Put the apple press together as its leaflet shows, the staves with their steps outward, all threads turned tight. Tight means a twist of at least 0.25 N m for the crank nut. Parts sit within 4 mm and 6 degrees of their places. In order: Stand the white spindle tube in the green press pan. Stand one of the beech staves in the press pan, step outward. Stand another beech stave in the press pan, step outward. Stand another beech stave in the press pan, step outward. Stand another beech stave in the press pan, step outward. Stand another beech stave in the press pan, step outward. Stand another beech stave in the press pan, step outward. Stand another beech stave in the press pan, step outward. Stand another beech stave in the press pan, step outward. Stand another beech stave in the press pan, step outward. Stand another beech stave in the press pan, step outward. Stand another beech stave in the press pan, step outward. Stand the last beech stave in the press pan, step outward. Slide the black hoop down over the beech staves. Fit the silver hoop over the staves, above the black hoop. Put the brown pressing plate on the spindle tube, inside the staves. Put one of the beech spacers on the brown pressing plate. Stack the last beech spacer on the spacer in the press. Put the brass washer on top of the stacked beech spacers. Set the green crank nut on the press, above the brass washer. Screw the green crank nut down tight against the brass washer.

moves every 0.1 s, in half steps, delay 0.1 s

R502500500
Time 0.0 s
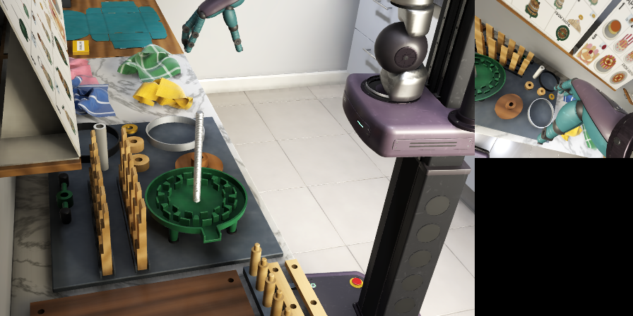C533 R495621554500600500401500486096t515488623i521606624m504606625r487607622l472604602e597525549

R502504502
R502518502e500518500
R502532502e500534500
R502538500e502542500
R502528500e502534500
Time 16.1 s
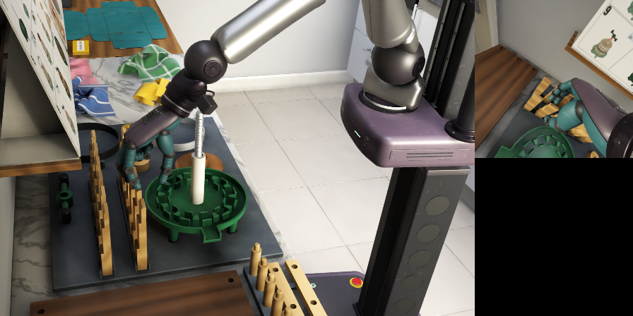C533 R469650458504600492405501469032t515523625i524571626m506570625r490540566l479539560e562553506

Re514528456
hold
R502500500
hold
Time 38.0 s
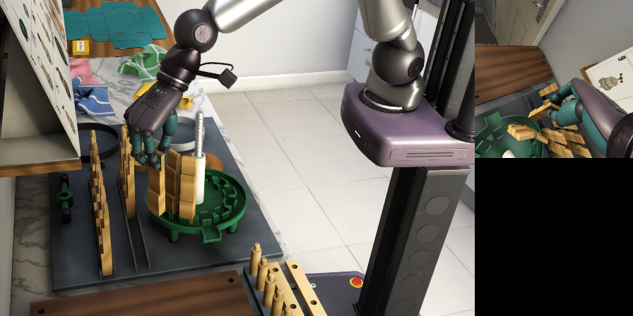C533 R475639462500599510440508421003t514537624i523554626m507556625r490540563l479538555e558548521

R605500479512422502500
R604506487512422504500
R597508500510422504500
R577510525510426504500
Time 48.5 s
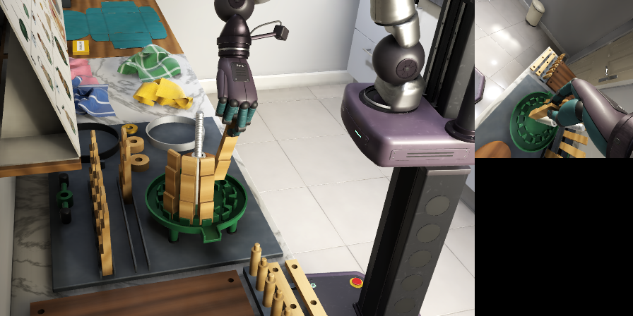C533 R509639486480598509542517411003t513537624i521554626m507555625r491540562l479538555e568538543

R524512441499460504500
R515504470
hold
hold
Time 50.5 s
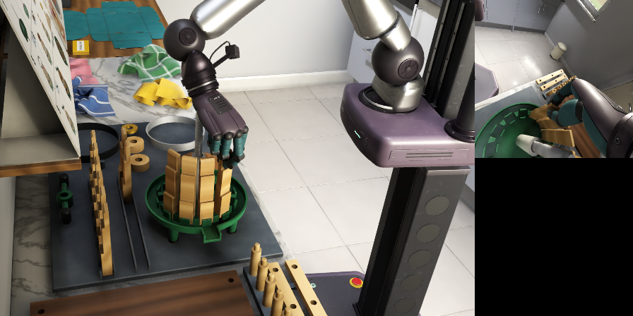C533 R504647476500600502571501429003t513537624i521554626m507555625r491540562l479538555e546552537

hold
R500500502500500500500
R502500502
hold
hold
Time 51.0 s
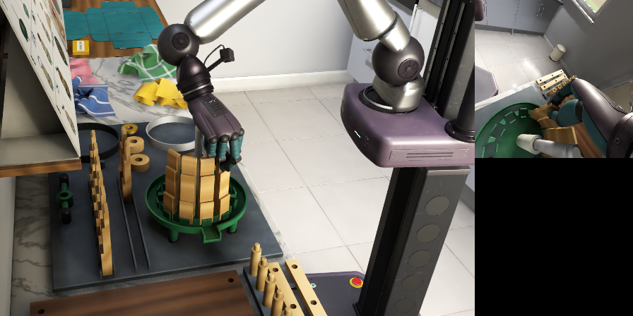C533 R503649477502600502571500429003t513536624i521554626m507555625r491540562l479538555e543554537

R502496502t502515495i499492497m499494497
R502494502t501500500i500499500m500499500
R502488502t500498500i500502500m500502500
R502480502t500496500i499504500m500504500
R502464502t500491499i500511499m500511499r500500501l500500501
R504450503t501487499i501516499m500514500r500500502l500500503
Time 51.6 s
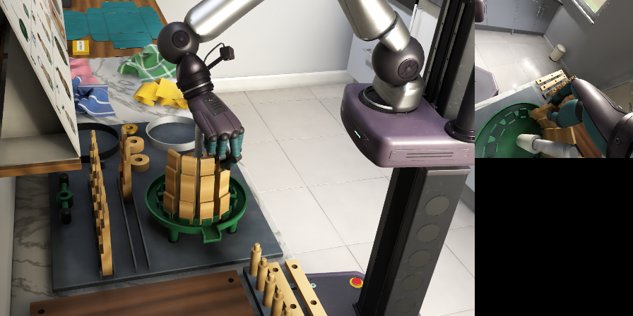C533 R503647477502600502571500429009t513533625i521556626m507557625r491540562l479538555e543554537

R504456503t501492500i502512500m500510501
R500472500500504500500i502506500m499504501r499500502l500501503
R488486488500522500500i502500500r499500502l500500501
R474488475500546500500l500500501
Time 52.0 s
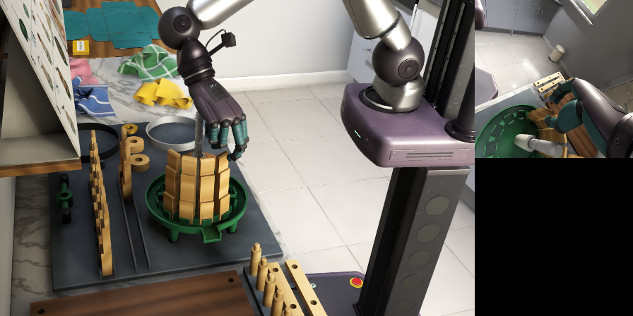C533 R503640476502600502570500428033t514523624i523571626m507570625r490540565l479539558e546551538

R447484477500572500500t501500500r500500501l500500501
R421478489500588502500
R403484510498598502500e518486501
R398492527498602502500
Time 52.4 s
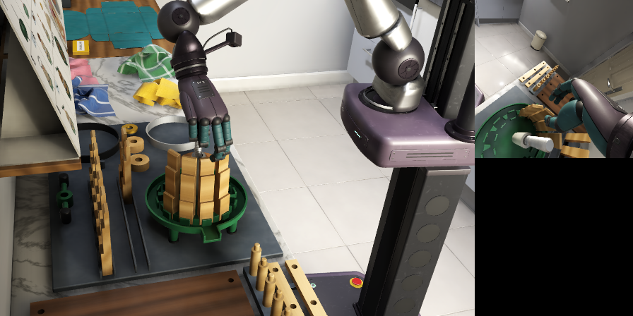C533 R493638473503600501534500406032t515523624i524570625m507570625r490540566l479539559e548550538

R403510547500604502500
R409522560499604504500
R415532569501604504500
R421538574501604504500
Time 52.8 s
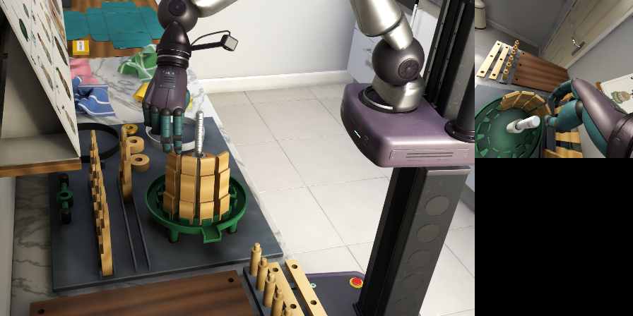C533 R478639478503600500482500402032t515523624i524570625m507570625r490540566l479539559e551548538

R423542574502604502500
R425540575501602504500
R427538571501596504500
R434532564501588504500
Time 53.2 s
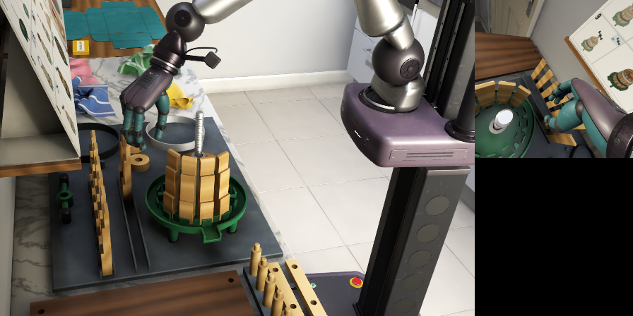C533 R464646490502600499428501431032t515523624i524570625m507570625r490540566l479539559e553547534

R449522550502568502500
R466512535502546502500
R482504521502526502500
hold
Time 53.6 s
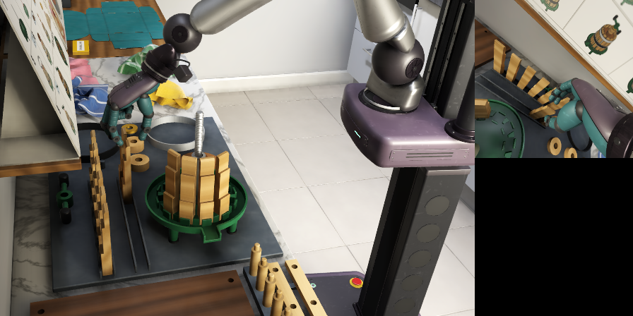C533 R454651499500600499405500469032t515523624i524570625m507570625r490540566l479539559e553551521

R499500506
hold
hold
hold
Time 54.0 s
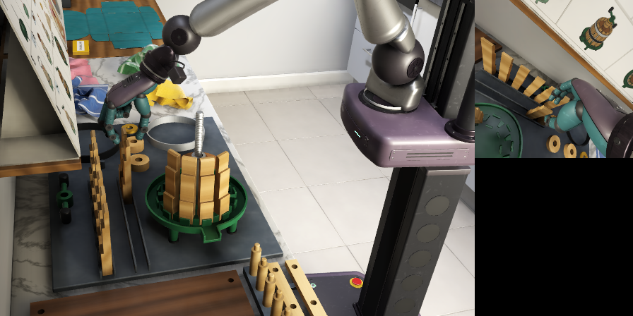C533 R453651500500600500404500472032t515523624i524570625m507570625r490540566l479539559e553551520

R502516502t500505500i500495500m500495500
R502534502
R499548504t500505500i500495500m500495500
R500546502t500504500i500494500m500494500
R500532502t500504500i500495500m500495500
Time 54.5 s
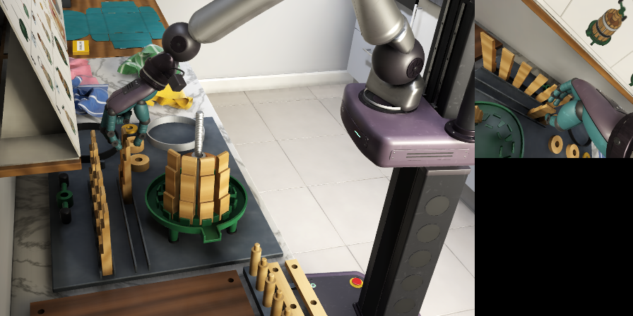C533 R453657500500600500404500472021t515528624i524565626m507565626r490540566l479539559e550554520

R502514502t500504500i500494500m500494500
Rt500504500i500494500m500494500
Rt500504500i500494500m500494500
Rt500504500i500494500m500494500
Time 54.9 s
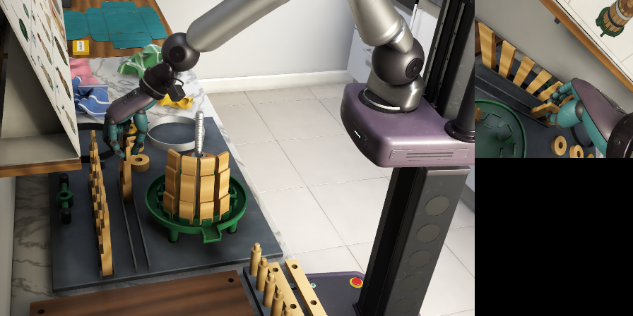C533 R453660500500600500404500472011t515532624i524558626m507558626r490540566l479539559e549554521

Rt500501500i500495500
Rt501511497i498495498m499495497r500500499l500501499
Rt502522491i497491495m499492494r500500497l501501498
Rt503530487i497488494m499489493l501501497
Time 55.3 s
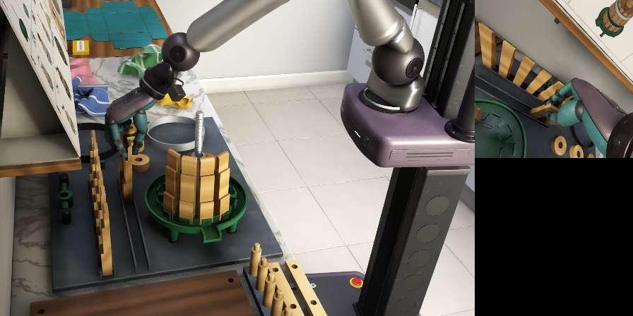C533 R453660500500600500404500472005t515534625i524554626m506554625r490540566l478539559e549555521

Rt503527488r500500497
Rt503526489i497486494m499486493r500500497l501500498
Rr500500497l500500498
Rl501498498
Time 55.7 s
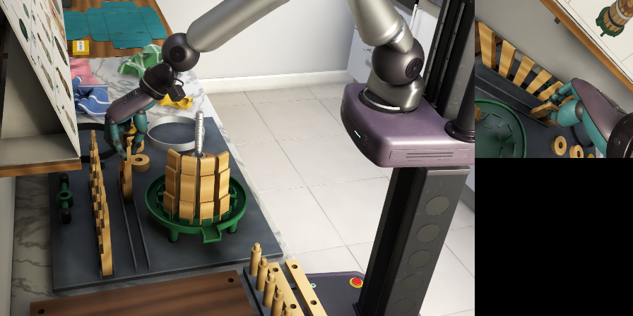C533 R453660500500600500404500472003t516536624i525554625m508554625r490540562l479540556e549555521

Rt502527488
hold
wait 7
R502488502
R502474502e512494488
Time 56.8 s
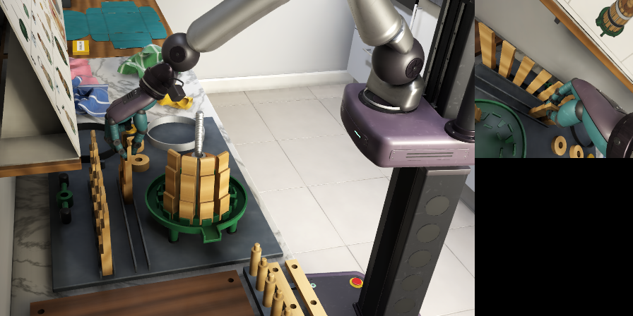C533 R453660500500600500404500472003t516536624i525554625m509554625r490540560l480538554e549554521

R502456502e520490487
R504444503500496500500
R513444504502482498500
R527448509503464496500
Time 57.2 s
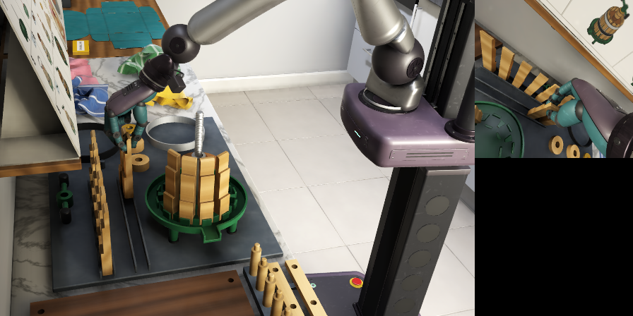C533 R453653500500600500404500471003t516536624i525554625m509554625r490540560l480538554e553552520

R541452511505444497500
R552454515507430497500
R562458515506422499500
R568464516506420499500
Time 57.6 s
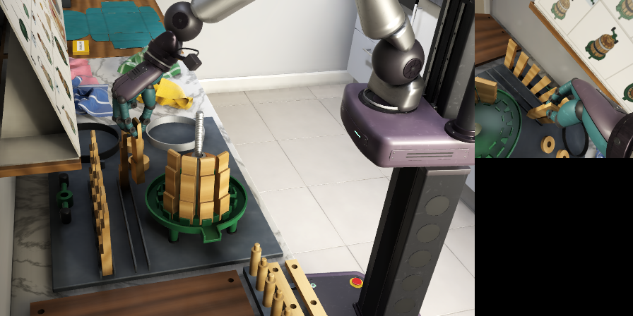C533 R459646502501600503416502446003t516536624i525554625m509554625r490540560l480538554e554547531

R573472514506420499500
R577480515506420499500
R581490516506420499500
R584496516506418499500e514490527
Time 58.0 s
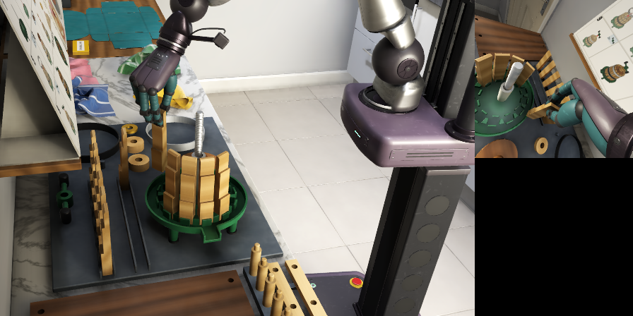C533 R472640504498600508455506411003t516536624i525554625m509554625r490540560l480538554e558543544

R587500515508418501500
R587500513506418503500
R588500507506420503500
R589500503506420503500
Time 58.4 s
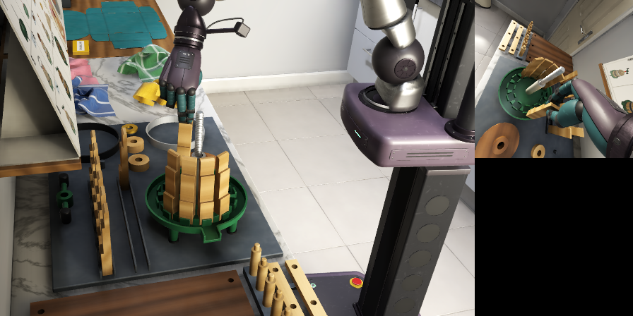C533 R486640507492599510501510401003t516536624i525554625m509554625r490540560l480538554e561541547

R588500495505420505500
R587502488505420505500
R581502477503420505500
R574502468503418505500
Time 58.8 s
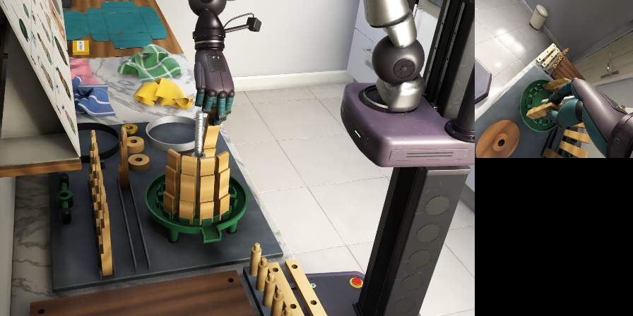C533 R501640505484598507547514413003t516536624i525554625m509554625r490540560l480538554e564539548

R563500454503420507500
R554500444501420506500
R546500441499424506500
R542500444499430506500
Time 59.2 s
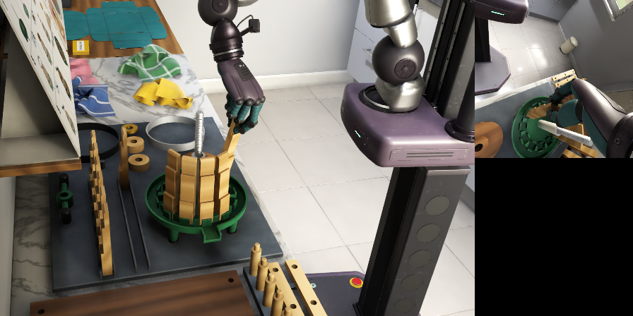C533 R511641497478598499581518445003t516536624i525554625m509554625r490540560l480538554e563540545

R532498457499446504500
R521498469499464504500
R513498484500480502500
hold
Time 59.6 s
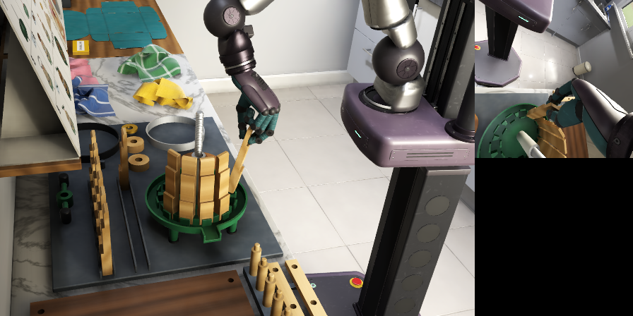C533 R516641489477597492593520470003t516536624i525554625m509554625r490540560l480538554e562541543

hold
hold
R498510498496502501500
R495520495492502501500
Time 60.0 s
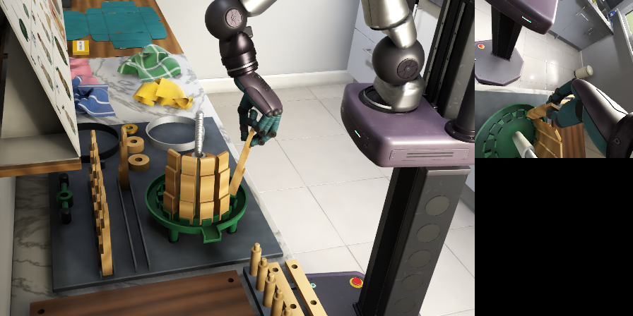C533 R516641488477597491594520474003t516536624i525554625m509554625r490540560l480538554e561541543

R497522495
R498518500496500501500e493504493
R502512502
R502508502
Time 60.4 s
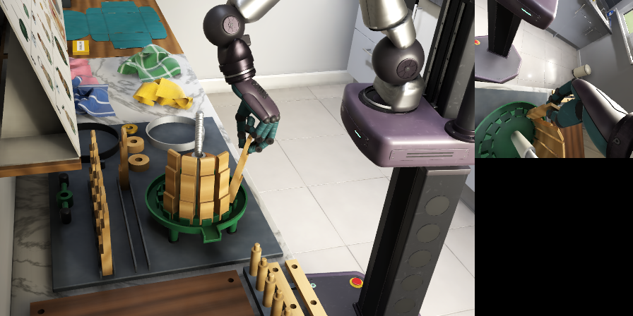C533 R515645487476596488594520472003t516536624i525554625m509554625r490540560l480538554e560542543

R503504505500500498500
R499502504501500494500
R486498498507500483500
R469498491511500473500
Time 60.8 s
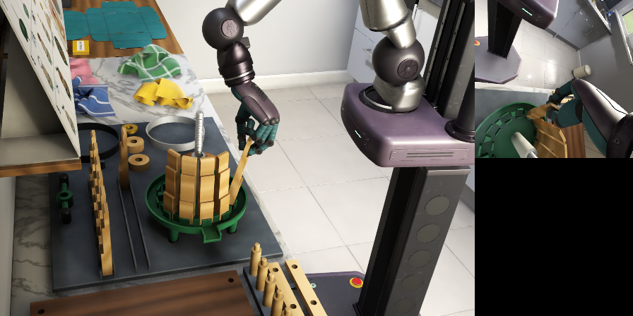C533 R515646487478597489595518473003t516536624i525554625m509554625r490540560l480538554e559542542

R458504485512500467500
R458510485512500467500
R469516491508500475500
R481520495507500485500
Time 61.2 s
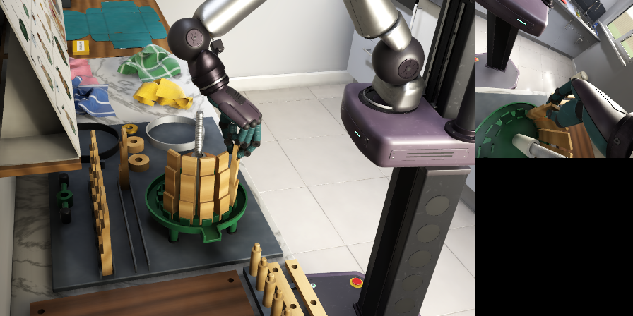C533 R509647484499600496596500473003t516536624i525554625m509554625r490540560l480538554e544553536

R492516499
hold
R502502502
hold
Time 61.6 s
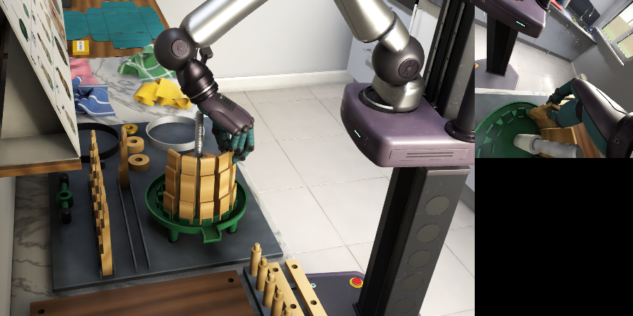C533 R507649484501600497596498473003t516536624i525554625m509554625r490540560l480538554e541556535

hold
R502498502t501514495i498493497m498493496l499500500
R502494502t500501500i500499500m500499500l500500501
R502490502t500498500i500502500m500502500l501500500
R502482502t500496500i500504500m500504500l501500500
R502464502t500491499i500512499m500512499r500500502l500500501
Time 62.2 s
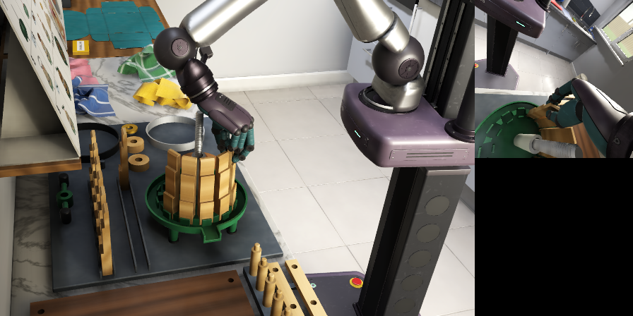C533 R507648484501600498596498473007t516533624i525555626m510556626r490540560l479538554e542556535

R502450502t500486500i500516500m499516500r500500503
R502456502t499492500i499512500m498511500r500501503l500500502
R501472508500504500500t499497500i499505500r500501503
R495482530500524500500m498500500r500500502l501500502
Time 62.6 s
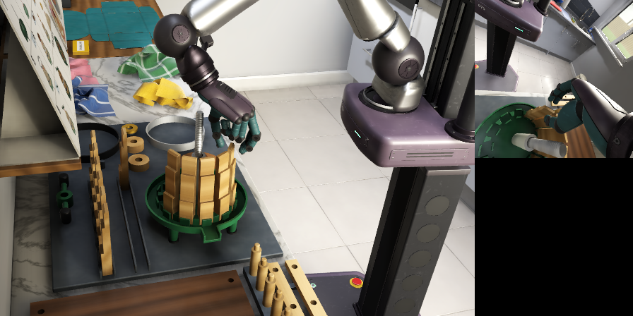C533 R507641484501600497596498473034t515522624i525570625m508571625r490540563l479538556e544553536

R488482559500550500500t500501500r500500502
R479478588500578500500
R474476607500596500500r500500501l500501501
R466478608500606500500
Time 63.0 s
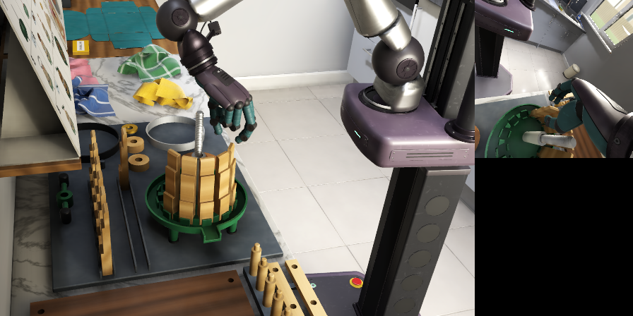C533 R505639492501600498587498451033t515523624i524570625m507571625r490540565l479538558e548549542

R457484600500608500500e562462539
R443494584502610500500l500501501
R432504566502610500500
R417514545500610500500
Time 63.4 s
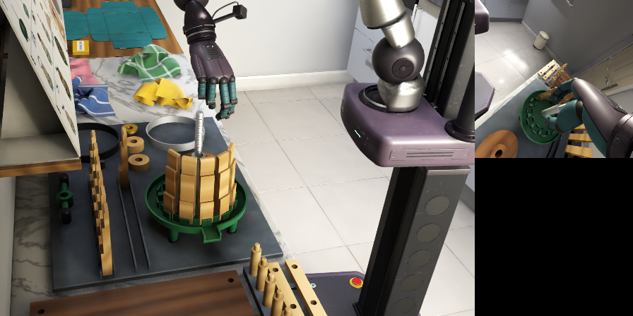C533 R496636510499600499532499405032t515523624i524570625m507571625r490540566l479539559e560542551

R406524529500608500500
R394532513500608500500
R389538499500610500500
R384540493500610500500
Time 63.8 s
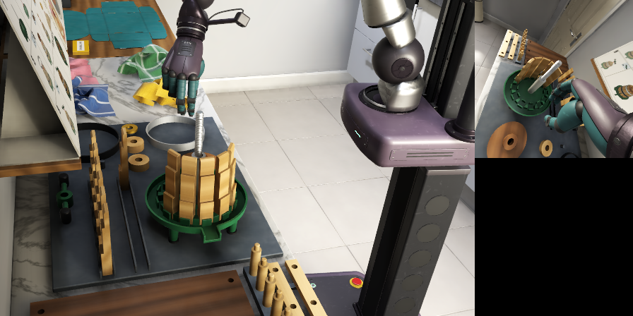C533 R479640515500600499468499405032t515523624i524570625m507571625r490540566l479539559e559542550

R384540491502608500500
R388538491502604502500
R396536491502596502500
R420526491501574504500e473538396
